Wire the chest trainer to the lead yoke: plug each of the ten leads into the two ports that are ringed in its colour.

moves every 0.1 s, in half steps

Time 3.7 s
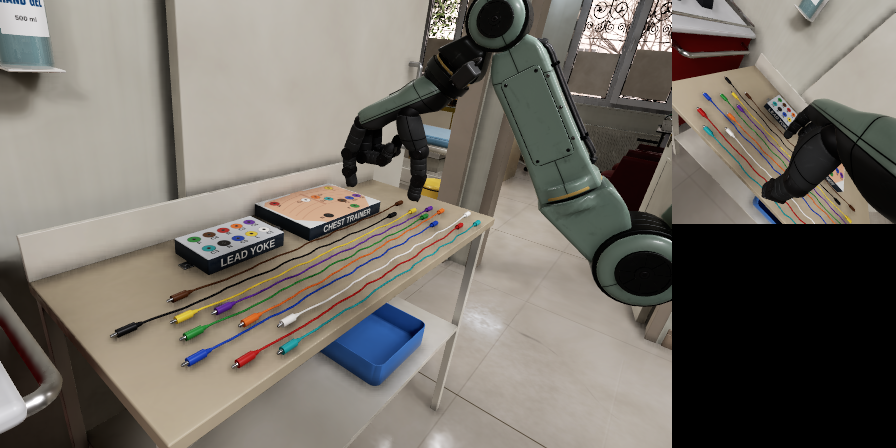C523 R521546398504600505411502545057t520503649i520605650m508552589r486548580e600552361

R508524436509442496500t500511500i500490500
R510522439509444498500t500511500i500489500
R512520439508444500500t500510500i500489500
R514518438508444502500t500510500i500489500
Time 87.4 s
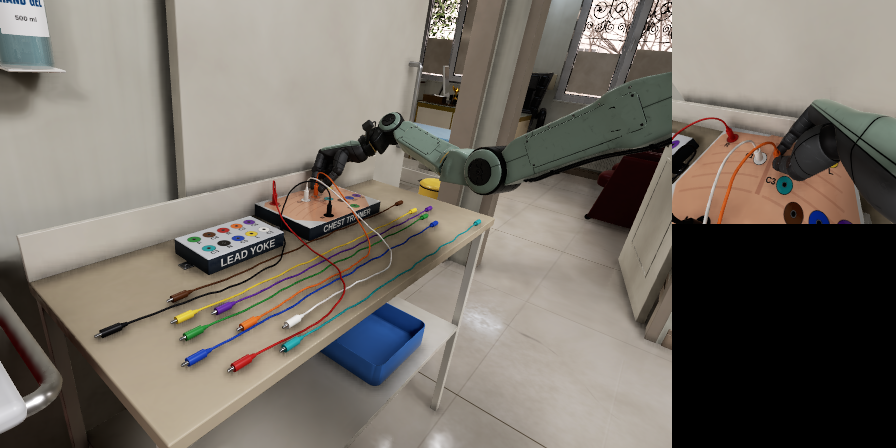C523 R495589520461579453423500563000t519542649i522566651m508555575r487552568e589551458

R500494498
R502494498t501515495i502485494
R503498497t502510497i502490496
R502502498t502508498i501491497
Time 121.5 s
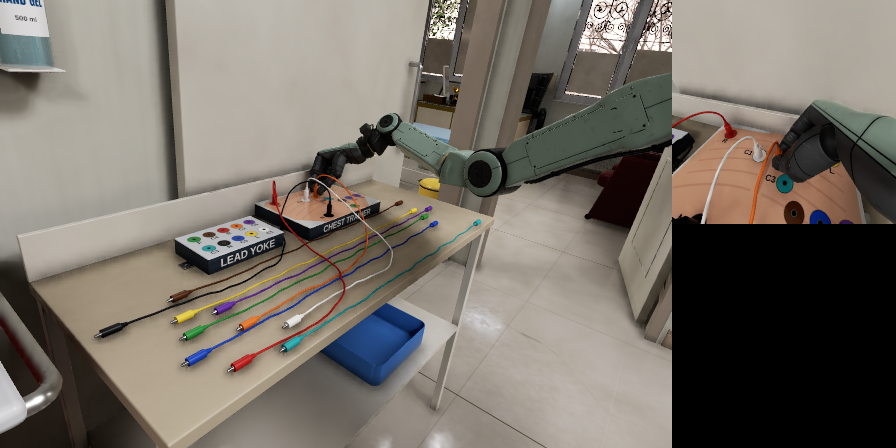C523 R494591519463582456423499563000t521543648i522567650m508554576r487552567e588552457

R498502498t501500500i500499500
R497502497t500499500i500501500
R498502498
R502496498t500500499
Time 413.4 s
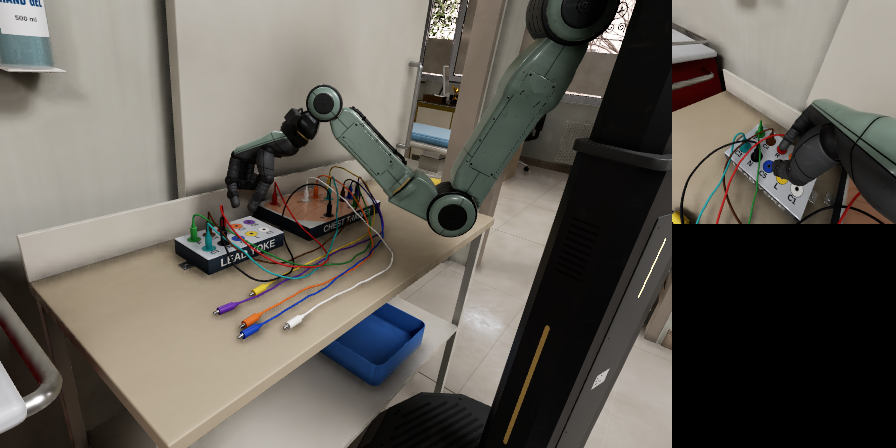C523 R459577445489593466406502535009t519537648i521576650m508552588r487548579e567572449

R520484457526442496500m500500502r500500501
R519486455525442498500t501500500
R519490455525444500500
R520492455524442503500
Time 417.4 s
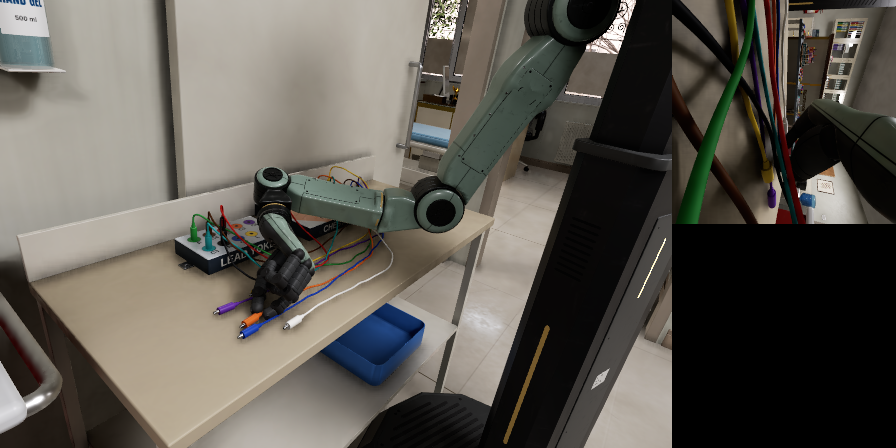C523 R478602390463558427585490448000t519546647i522566649m508552586r487548577e557569445

R500500500500498500500m500500496r500500496
Rt501503500i500496499m500500496r500500497
Rt501501500i500498499m500500496r500500497
Rr500500497
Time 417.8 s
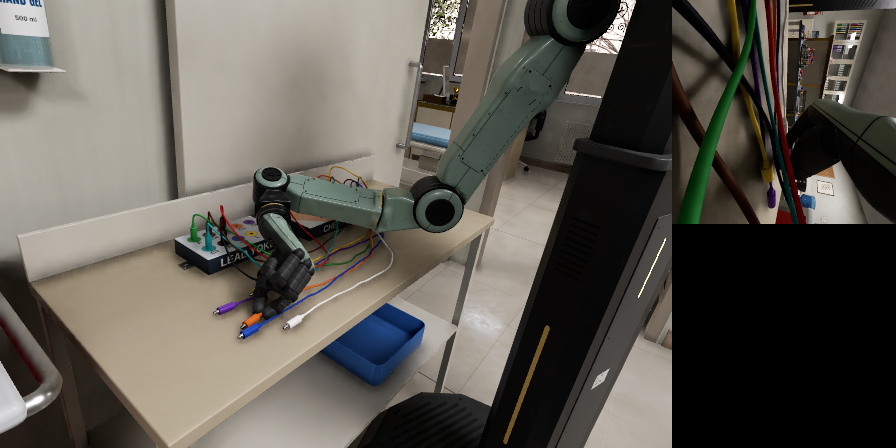C523 R478602390463558427585490449000t519547647i522566649m508552582r487549573e557569445

R498502498t501499500i500501500m500500501r500501500
R499502496t500494501i499505501m500499504r500500504
R496502491t501491501i499508501m500498505r500499507
R493502486t501491502i499508501m500499504r500499506
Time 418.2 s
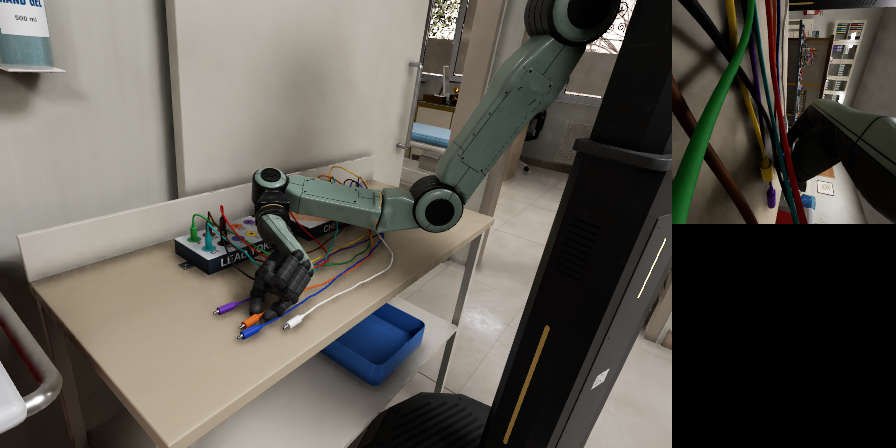C523 R478602389463558427585490449000t518543647i521570650m508551585r487548576e556569445

R489502485t501492501m500500503
R489502485t502494501
R491504486t503495501m500501502
R494506490
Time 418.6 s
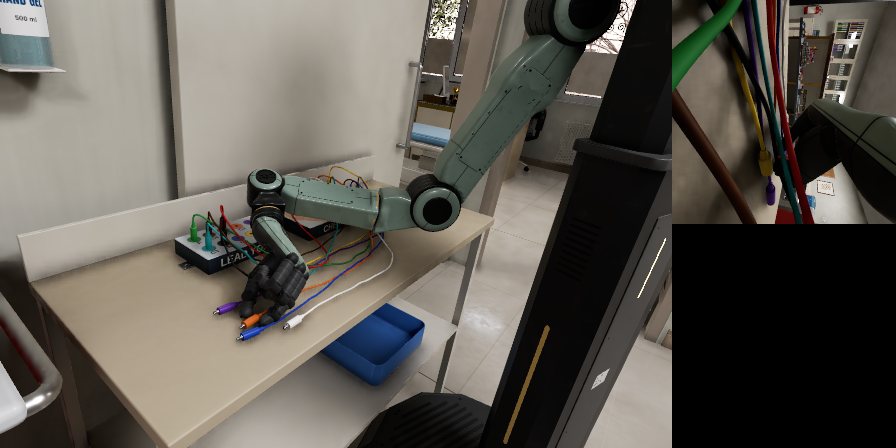C523 R476603386463558427585490449007t517537648i521575650m508552589r487548580e555568444

R497506495t505497502
hold
Rt506497502
Rt507497501
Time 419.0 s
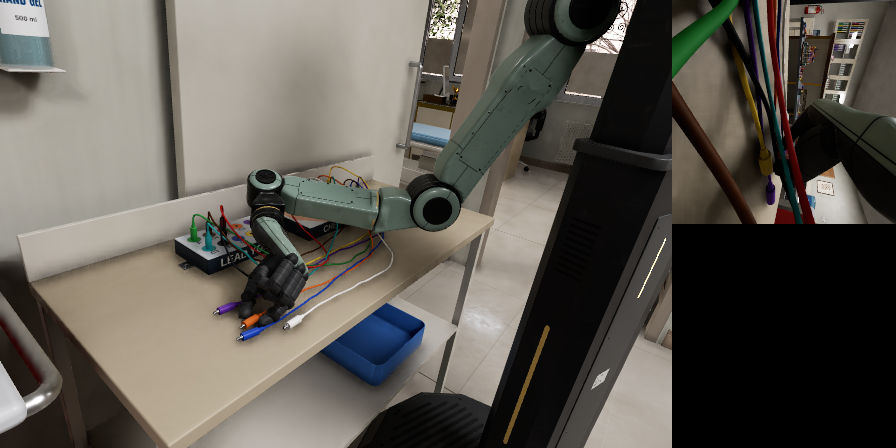C523 R476603386463557427585490449007t517538649i521575650m508552589r487548580e554568444

Rt507499501i500499500
Rt504505500i500496500
Rt503506500i501494500
Rt503507500i501494500
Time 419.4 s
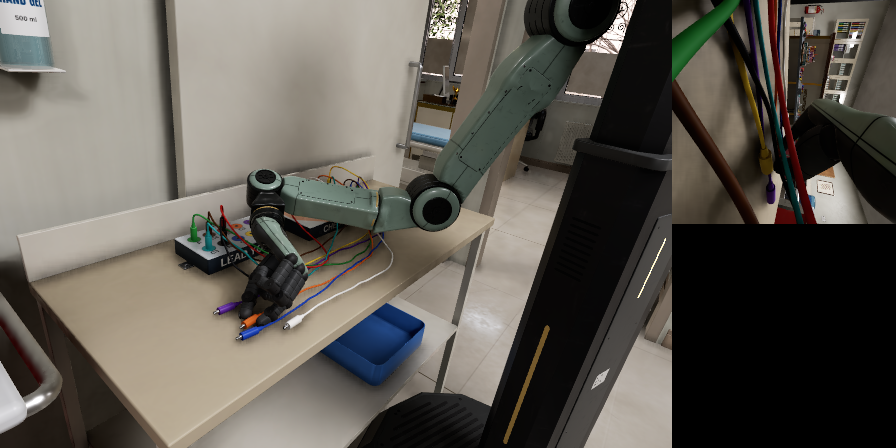C523 R476603386463557427585490449002t516541649i521572651m508552589r487548580e554568444

Rt503507500i501493500
Rt503502499i501493499
Rt503506498i501494498
Rt504510497i502491497m500500497r500501497
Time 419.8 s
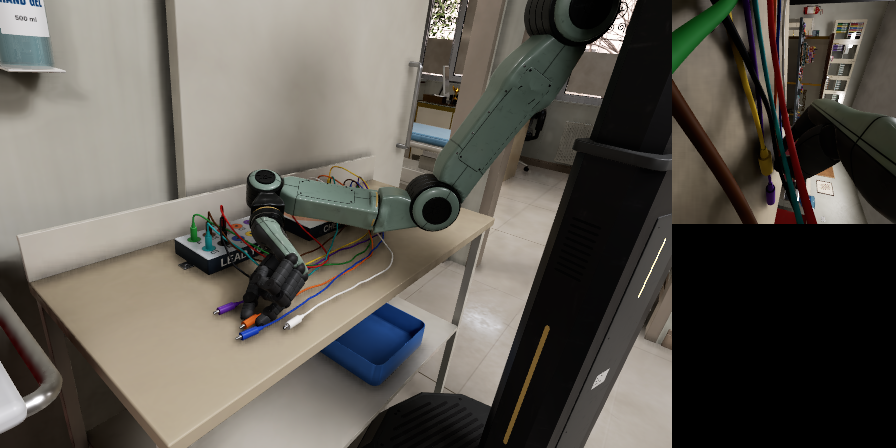C523 R476603386463557427586490449000t517542649i521570651m508552589r487548580e554568444

Rt504514496i502487495m500500496r500500496
Rm500500496
Rt503513496i502486495m500500496r500500497
Rm500500496r500500497
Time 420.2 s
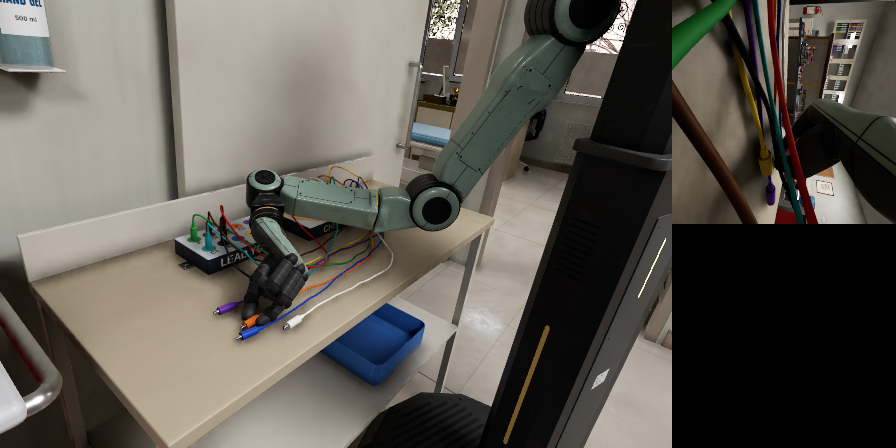C523 R476603386463557427586490449000t517544649i521570651m508552584r487548575e554568444

hold
Rm500500496r500501497
hold
Rm500500496r500501497
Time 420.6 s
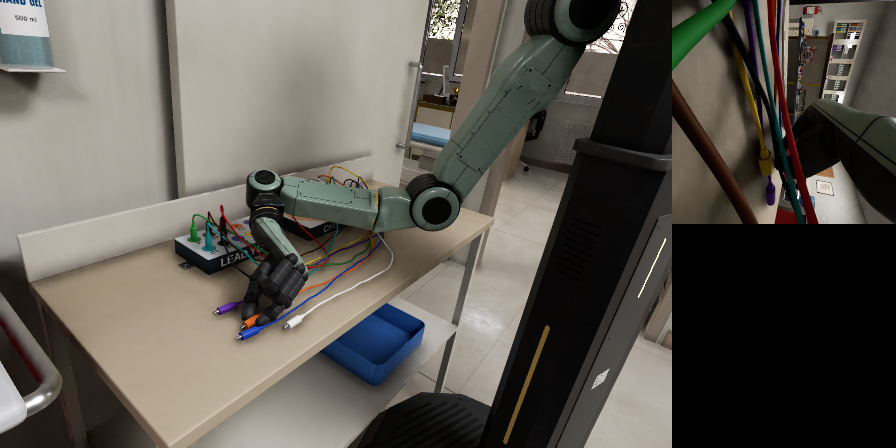C523 R476603386464557427586489449000t517544648i521570651m509552579r487549571e554568444

hold
Rm500501498r500501497
R498500500
R498490500
R503474503m500501499r500502499
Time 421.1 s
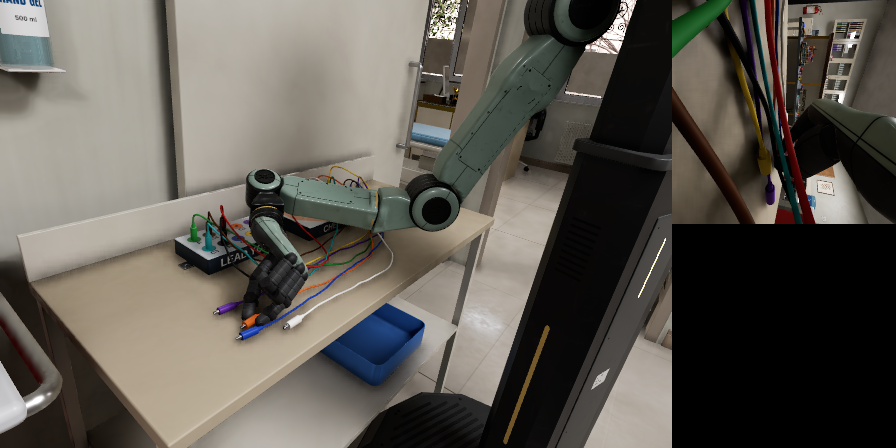C523 R476602386464558427585489449000t517544649i521569651m509553577r487550568e554568443

R514462509500502500500t503509498i502490497
R530466519500506500500t502506499i501493498m499500500
R546474531500506502500i501492498m500499502r500499502
R557492540500506500500t502509497i501491497
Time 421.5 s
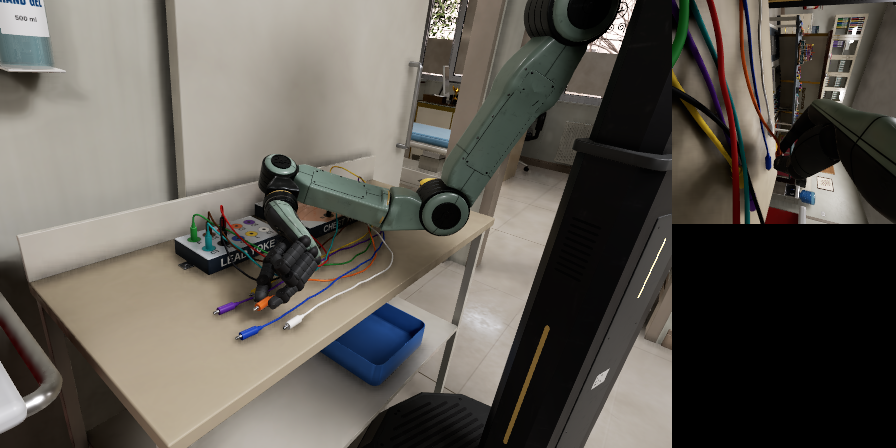C523 R482595390461558429584490446000t517543649i521569651m508554577r487552568e562571445

R558510542498508500500t502511497i502490497m500501500r500500501
R548524534498508500500t502512497i502489497m500501499r500500499
R529530519t502513496i502489496
R512524509t502511497m500500499r500500499
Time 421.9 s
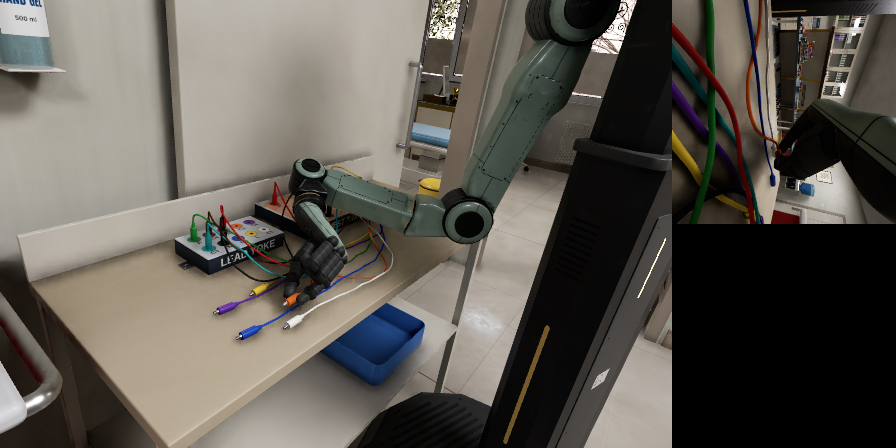C523 R492599397457557430581490442000t517543649i522569651m508554577r487551568e574575447

R503512503t502507498i501493498
Rm500499501r500500501
Rm500499502r500499502
Rm500499503
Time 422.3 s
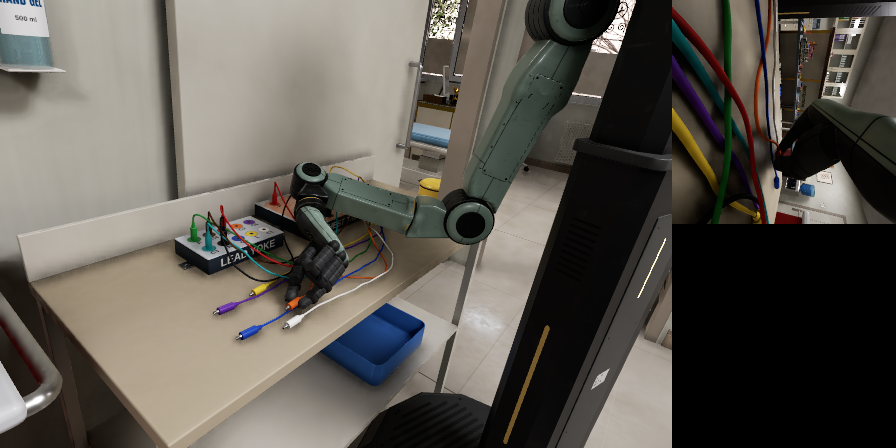C523 R493600398457558430581490442000t517543649i522569651m508553577r487551569e575575447

Ri501493498
R498502502t502506498i500494498m500500502r500500501
R496506501i500495498m500500502r500500502
R496506501
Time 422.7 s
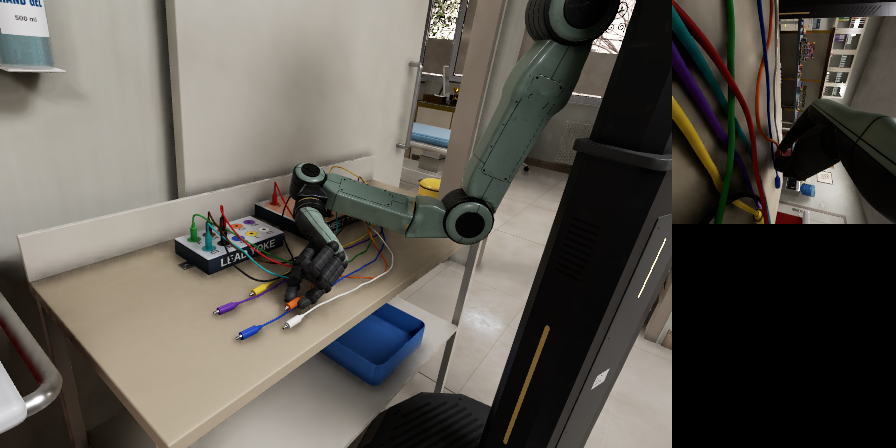C523 R492601398457558430581490442000t517542649i522569651m508553580r487550570e574575447

R498506502t502506499m500500502r500499502
R500506500
R500506500
R500506500
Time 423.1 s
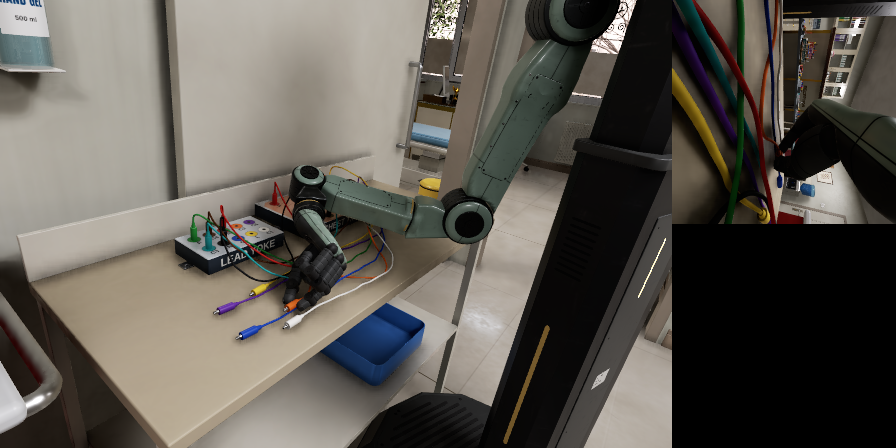C523 R492602398457558430581490442000t517542649i521569650m508553582r487549573e574575447

R500506500
hold
hold
hold
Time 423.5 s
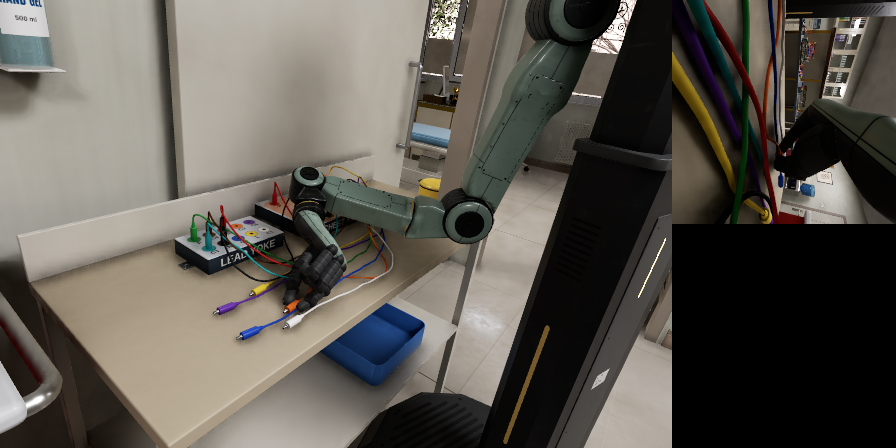C523 R492602398457557430581490442000t517543649i521569650m508553582r487549573e574575447

hold
hold
hold
R500496498t503508498i501493498
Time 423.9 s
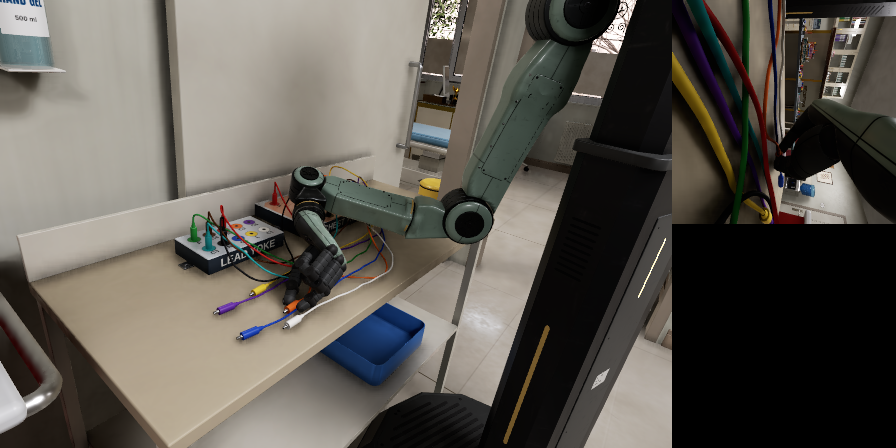C523 R492602398457557430581490442000t517543649i521569650m508553582r487549573e574575447

R502488498500502500500t503511497i501490497m500500498r500501498
R504480501500512500500t503510497i502491497m500500496r500501497
R507478504500522500500t502507498i501494498
R514484503500534500500m500500499r499500500
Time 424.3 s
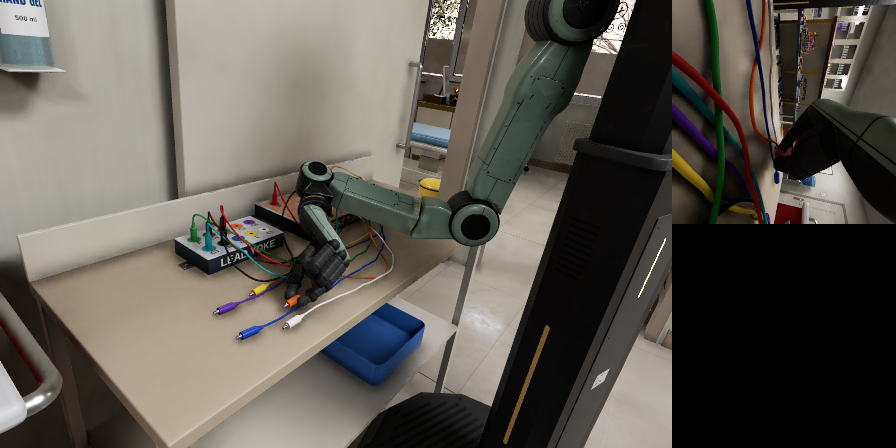C523 R492599398452558434575490435000t518543649i522569650m508553579r487550570e579576446

R516492504500546502500m500500502r500500501
R518500504500552502500t502508498i501493498
R518506504500554502500i501492498m499500500
R516512504500548502500t502509498i501491498m500500498r500500499
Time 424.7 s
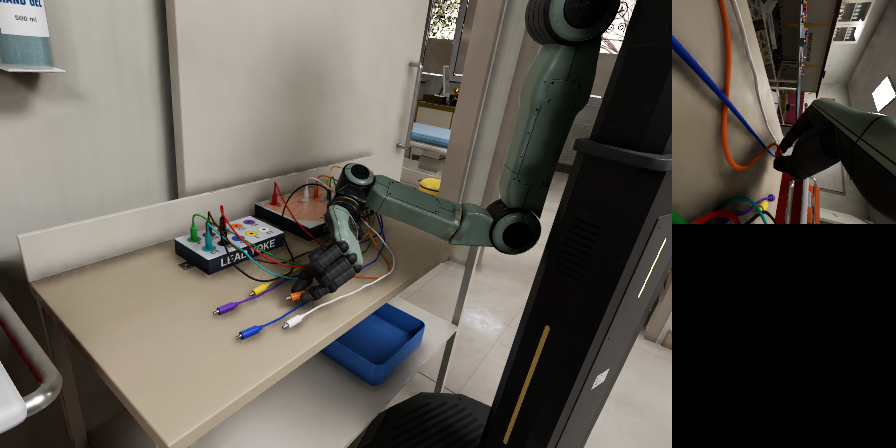C523 R495599400431558457546490412000t518543649i522569650m508553580r487550571e602577444

R512514503500536502500t502510497i501490497m500501497r500501498
R505510503500520502500t503511497i502490497
Rm500501498r500501498
Rt502508498i501493498
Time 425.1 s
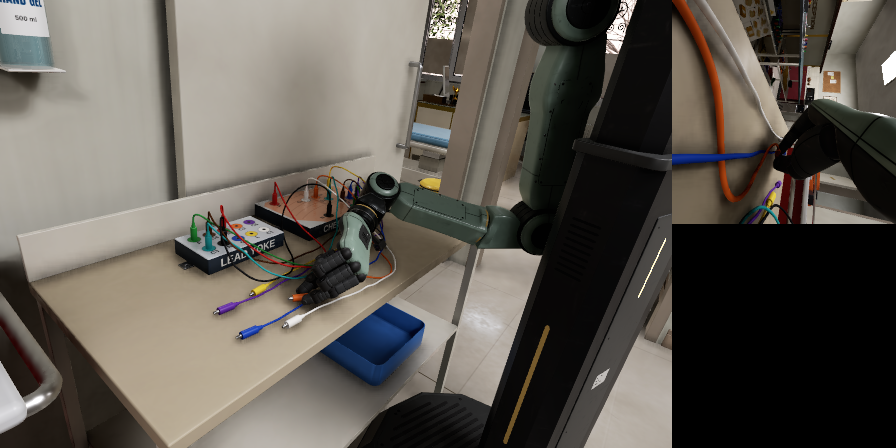C523 R496600401424557470530490405000t518543649i522569651m508554577r487551569e612576444

Rt501506498i500495498m500499501r500499501
Rm500499503r500499503
Rm500499504r500499503
R500502498r500499503
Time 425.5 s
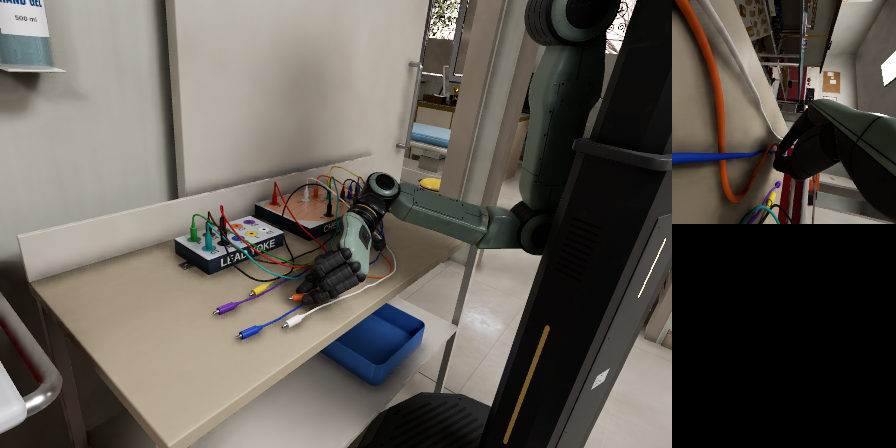C523 R496600401424557470530490405000t518543649i521569650m508553579r487551570e612576444

R502504498
R502506498
hold
R500504500m500500501
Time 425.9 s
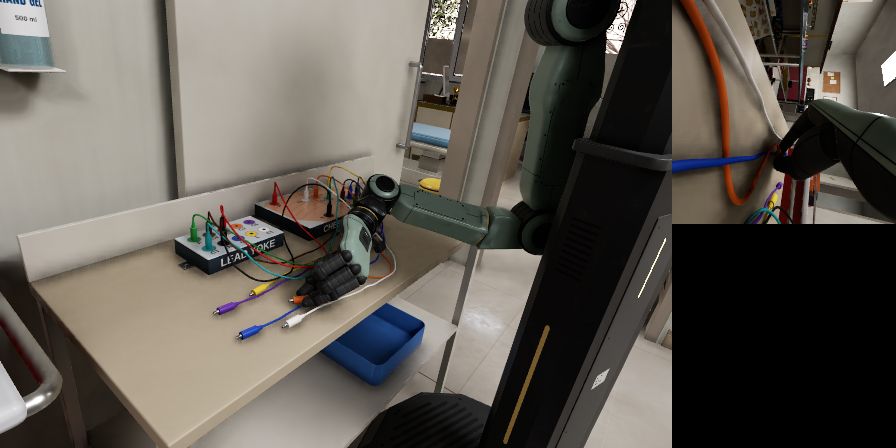C523 R496601401424557470531490405000t518543649i521569650m508553581r487550572e613576444

R500506502i501495499m500500502r500500501
R500506500t502505499
R502506500
R502506500m500500501r500500501
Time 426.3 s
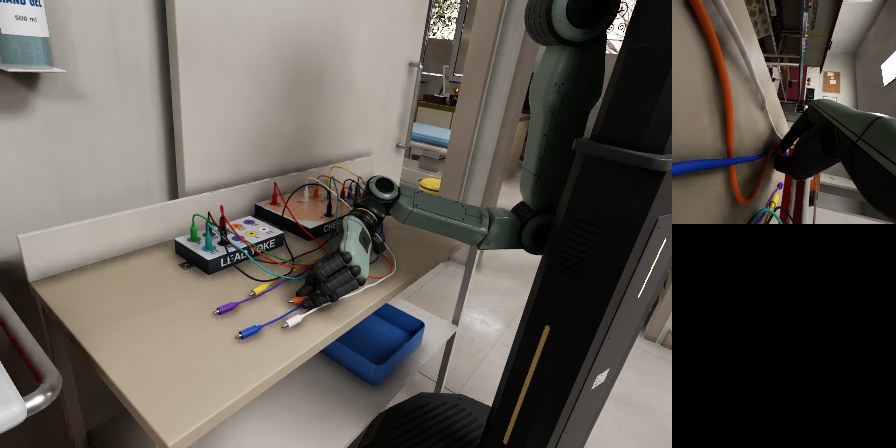C523 R496602401424557470531490405000t517543649i522570651m508553582r487550573e613576444

hold
Ri501496499m500500501
hold
hold
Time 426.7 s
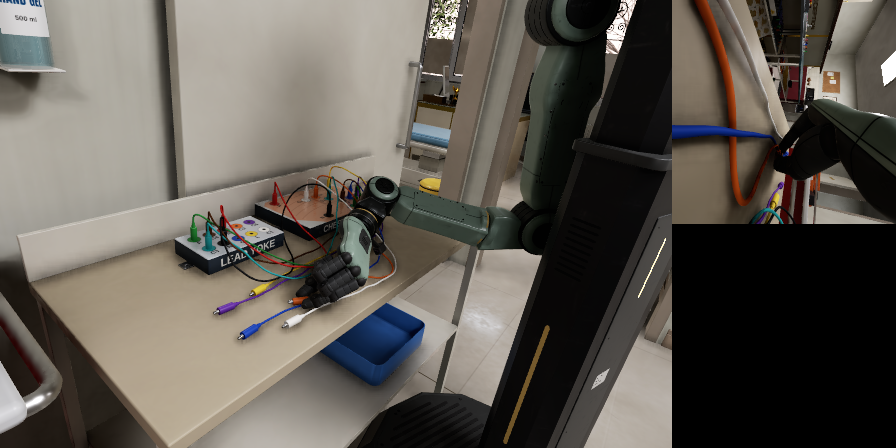C523 R496602401424557470530490405000t517542649i522569651m508553583r487550574e613576444

Ri500496499m500500501r500499501
hold
Rt503507498i501495498
R500496500t503511497i502491497m500500498r500501498
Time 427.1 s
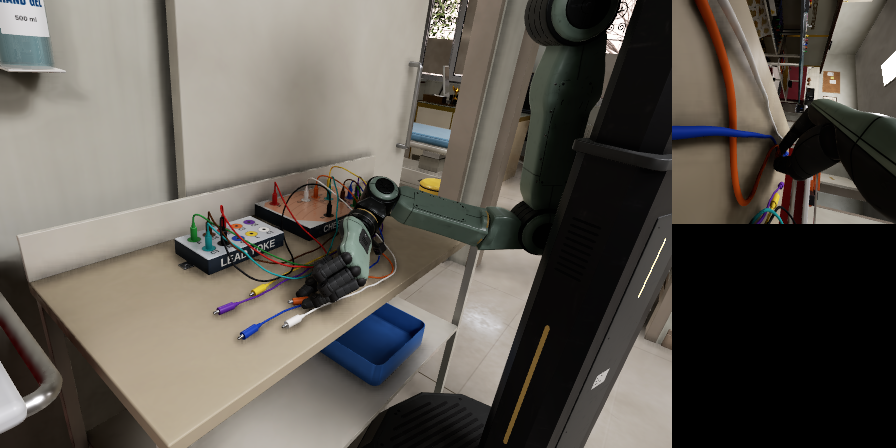C523 R496602401424557470530490405000t517542649i521569651m508553584r487549575e613576444

R500490500t503512497i502490497m500500496r500500497
R500480500t503510497i501491497r500500497
R500476500t502507498i500494498m500500496r500501497
R500484500t502506499m500500499
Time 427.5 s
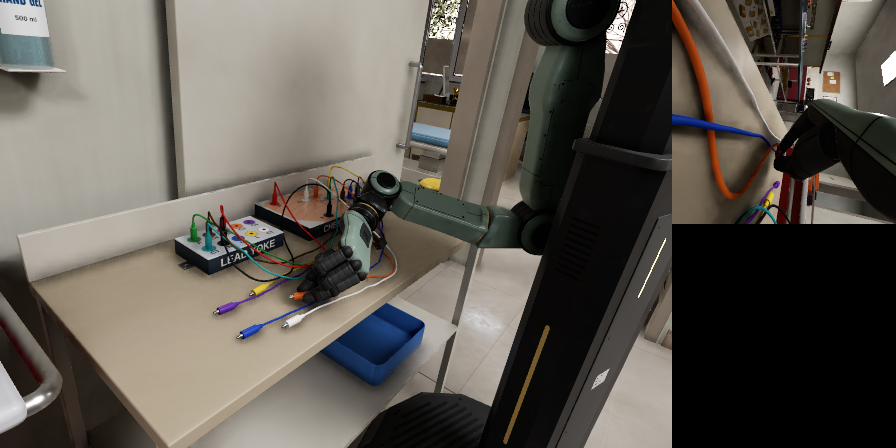C523 R496599401424557470530491405000t518543649i522569650m508553580r487549571e613576444

Ri501495499r500501500
Rm500500502r500500502
hold
Ri501493498
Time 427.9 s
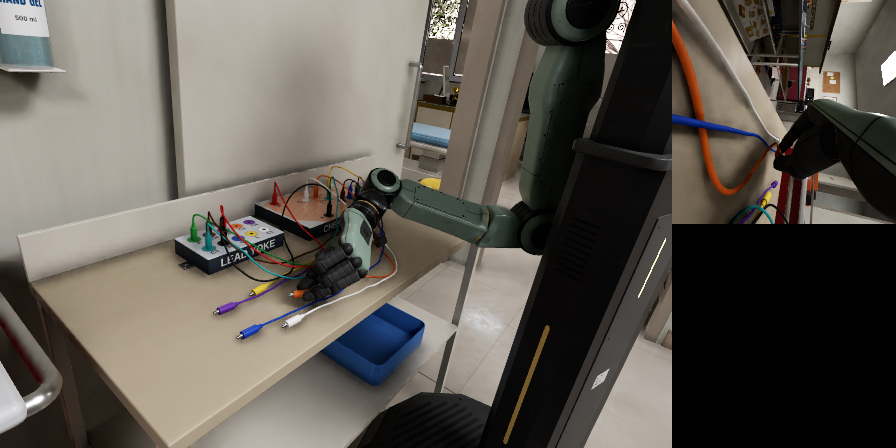C523 R496598401424557470531490405000t518543649i522570651m508553581r487550572e612576444

R495492493t502507498i501492498
R489482483m500500499r500500499
R482464471
R476446462498500500500m500500498r500500498
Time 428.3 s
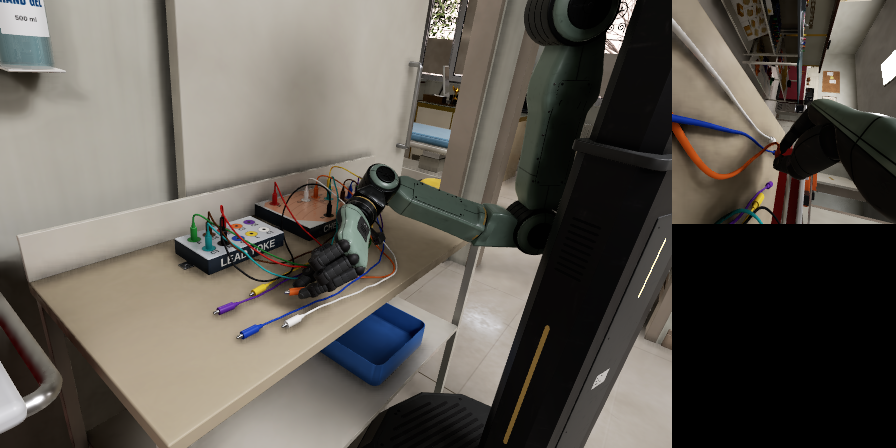C523 R494594397424557470530491405000t518543649i522569651m508553580r487550572e609577445

R475430468499506496500
R478420479502514492500
R484428498503528486500
R486452517505542479500
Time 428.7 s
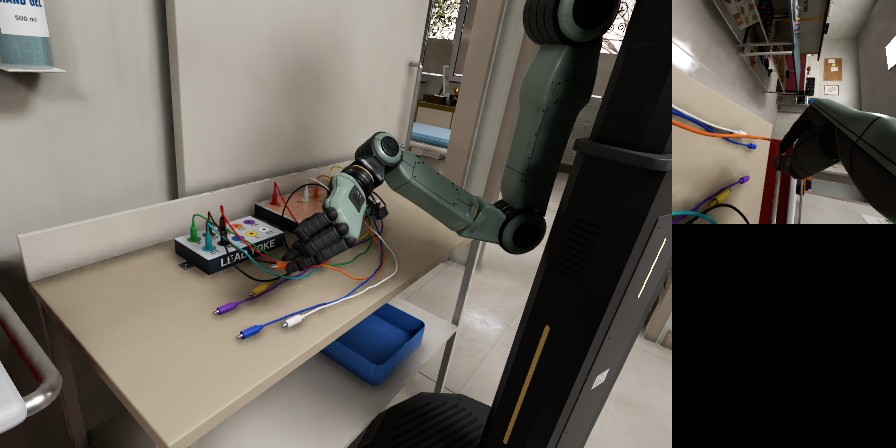C523 R489578393425563480518490402000t518543649i522569651m508553579r487550570e601577445

R487468528504548474500t501508498
R487476532500552473500i501492497
R486480536496554472500
R485484538494554472500
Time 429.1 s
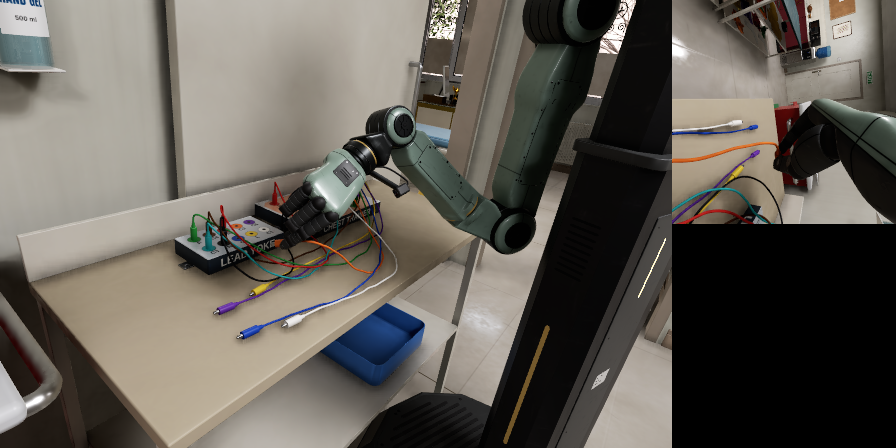C523 R487573402437578508477491403000t518543649i522568650m508553579r487550570e594577444

R483486537492552473500t502510497i501492497m500500499r500501499
R483488539489552475500t502512497i501491497m500501498r500501498
R482490541487552476500t503513496i502489496
R480490543485552476500t503514496i502488496m500500498
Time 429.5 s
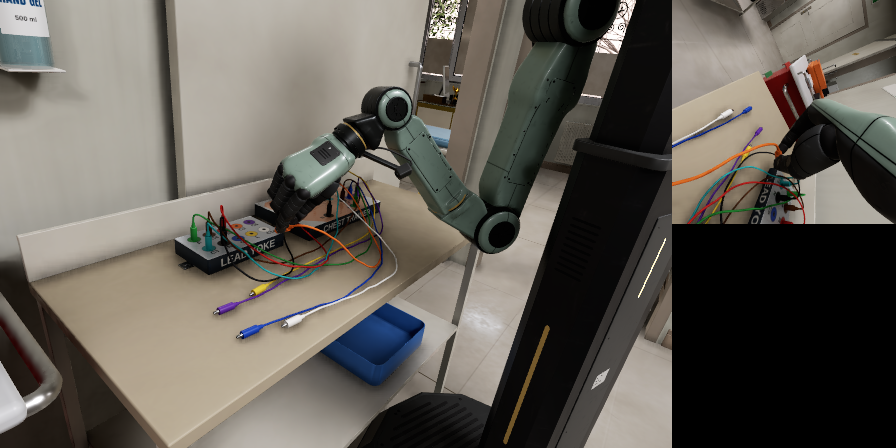C523 R484571410457588520444492418000t518543649i522569650m508554578r487551569e585576442

R478490544483552478500i502486495r500501499
R475492548482554481500t502515495m500500499
R475492548479554485500
R475492548476552486500
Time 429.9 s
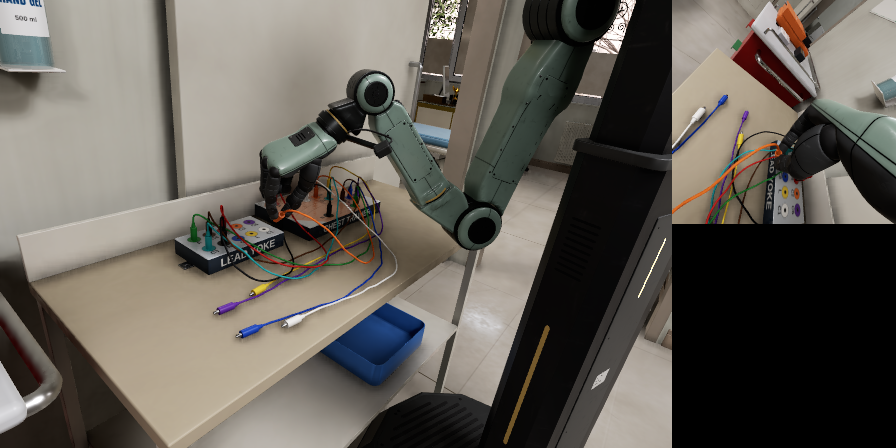C523 R480570422483597518412493453000t518544649i522569650m508554576r487552568e574575441

R474494550476552488500
R472496551475552492500t503511497i502489497m500500499
R472498551475552494500
R471498553474552496500t503510497i502490497
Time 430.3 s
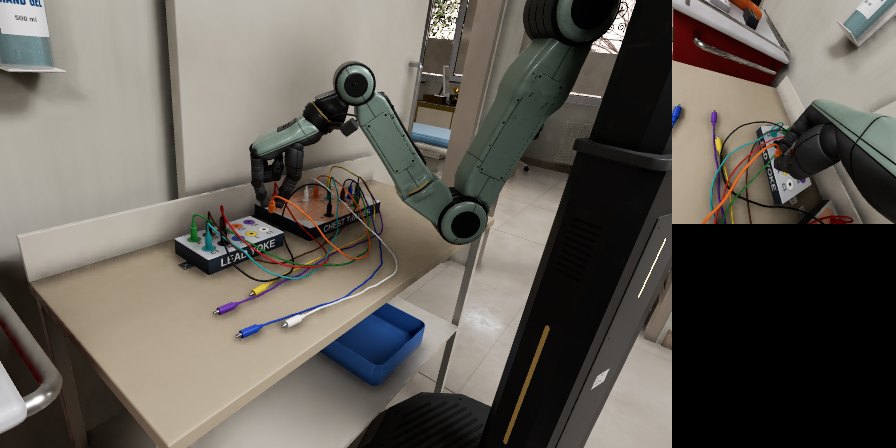C523 R474569432495600502400495493000t518544649i522569651m508554576r487552568e568573443

R472498551473552502500t503511496i502489496
R470500551474552504500t503513496i502487496
R472504551474552506500t503515495i502487495
R472508551475554509500
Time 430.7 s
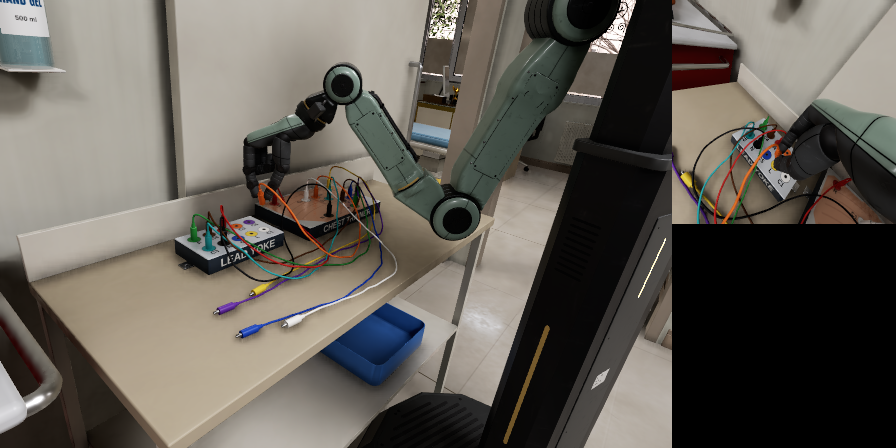C523 R467569443490598484406496534000t518543649i522568651m508554575r487552568e566572445

R474516550476554513500
R475520548478552515500
R476530544478552517500
R476542544479552520500
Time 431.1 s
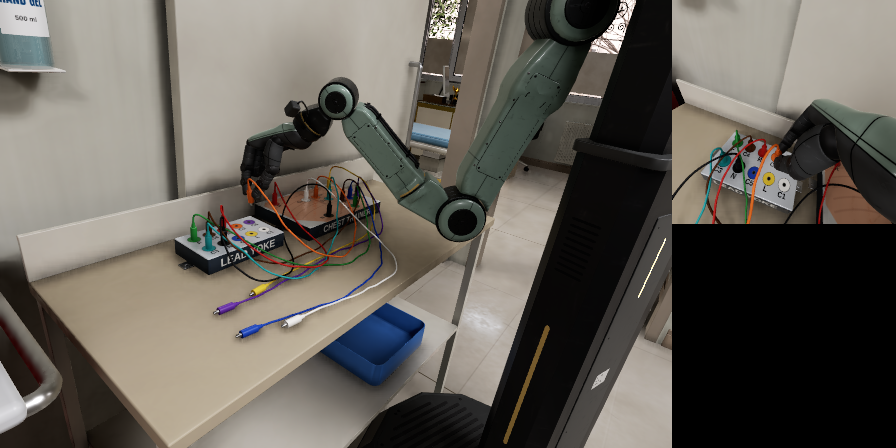C523 R460573453471592473428497569000t518544649i522568650m508554575r487552568e571574446

R480546534486544517500
R486544524491532514500
R493536515496522509500
R496528509499514506500
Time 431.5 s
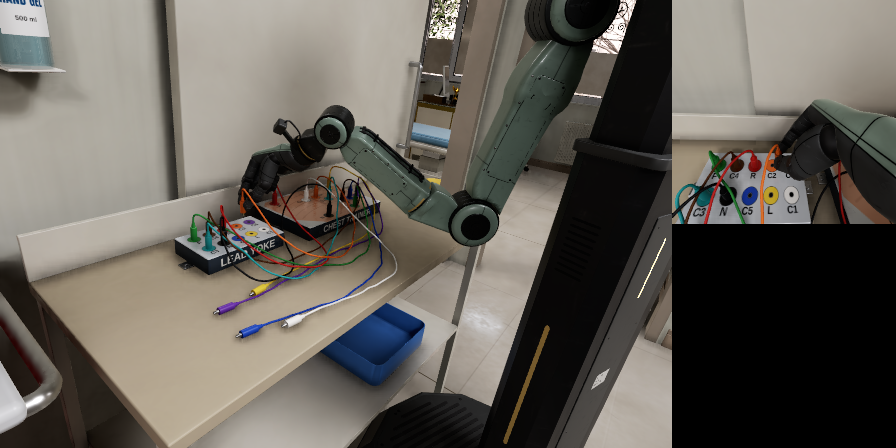C523 R456582459456586475447498585000t518544649i522568650m508554575r487552568e577575446

R497516503499506504500t503514496i501487496
R500506500500502502500t503510497i501491497
Rt503507498i501493498m500500501
Ri501493498m500500502r500499501
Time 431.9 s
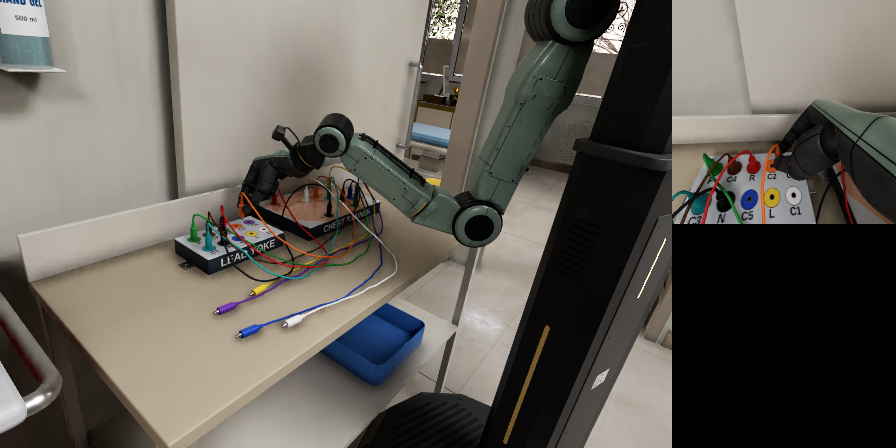C523 R456584460452585476452497587000t518543649i522569650m508554575r487552568e579575446

Rt502508498
R496502499494500501500t502509498i501491498
R493504496487502503500i501491497
R491506496489502504500m500500499
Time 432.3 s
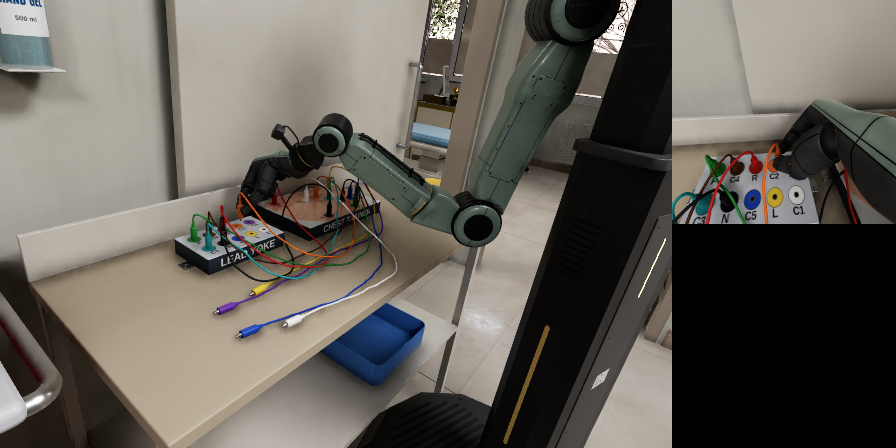C523 R455585460451583473452501588000t518543649i522568651m508554577r487551569e578575446

R489506493t502510497r500500499
R491506494
R495510497
R498510500
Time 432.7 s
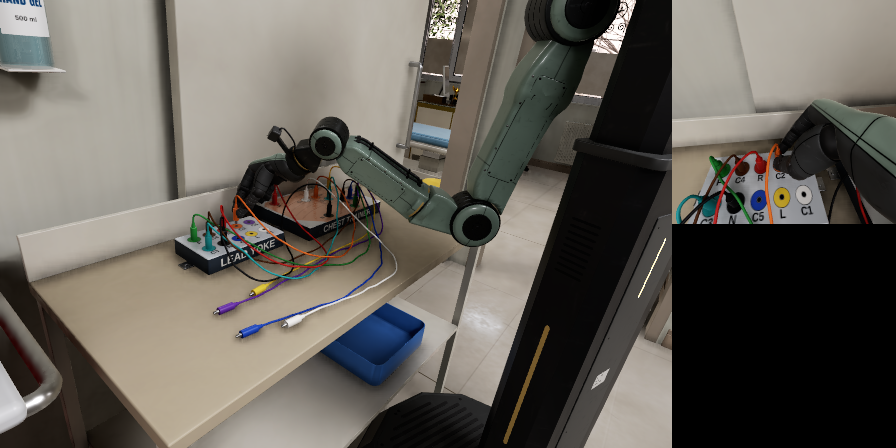C523 R453586459451582471452502588000t518543649i522569650m509554576r487551568e578575446

R500510500
R500510500
R500510500
R502508500498500500500
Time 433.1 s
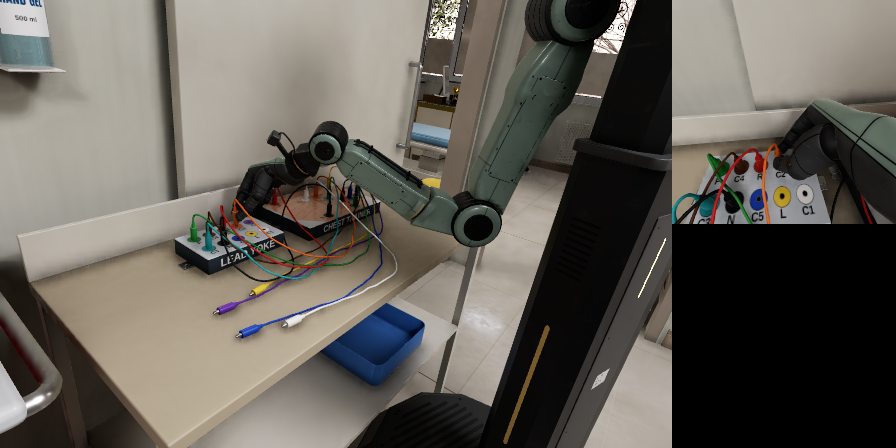C523 R453588459451582471452502588000t519543649i522569650m509554576r487551568e578575446

Rt502511497i502489497r500501500
Rt501513496i502488496
Rt501515495i502486495
Rt502517494i503484494
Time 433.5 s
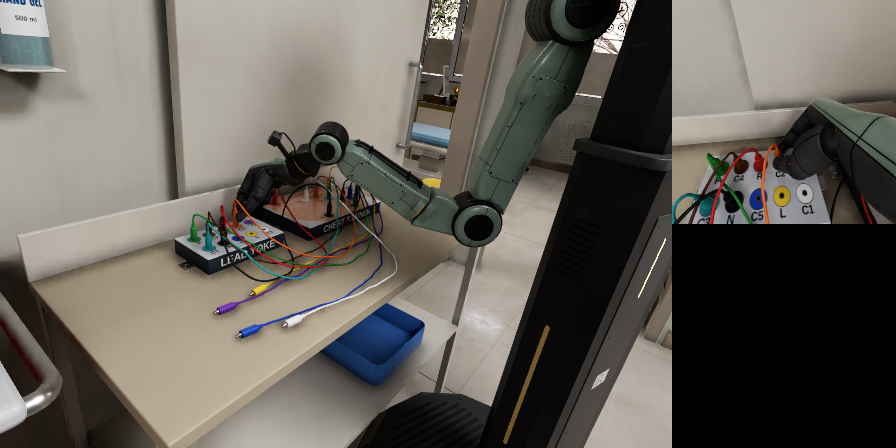C523 R453588459450582470452503588000t519543649i522568650m509554576r487552568e579575446

R502506500500502500500t502520493i503481493
R502510500500506500500
R502510498500512500500
R503510495500520500500
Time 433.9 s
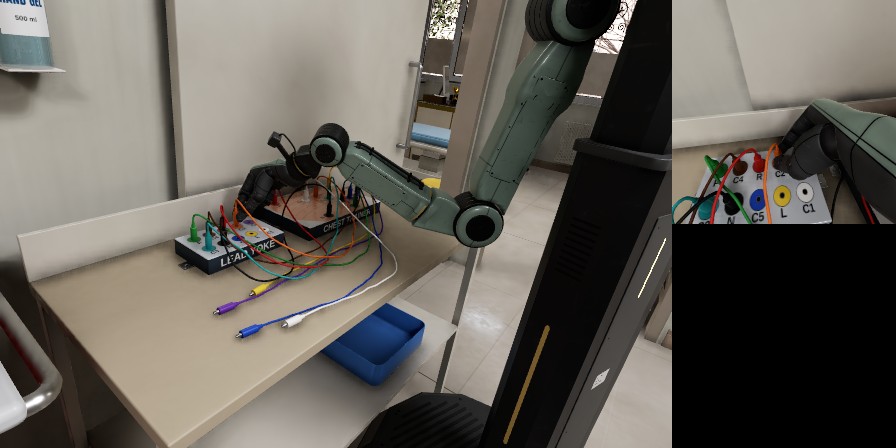C523 R453589459448581473457502590000t519544649i522568650m509554576r487552568e579576445

R503512495500522500500
R501512494500522498500
R501510496498516498500
hold
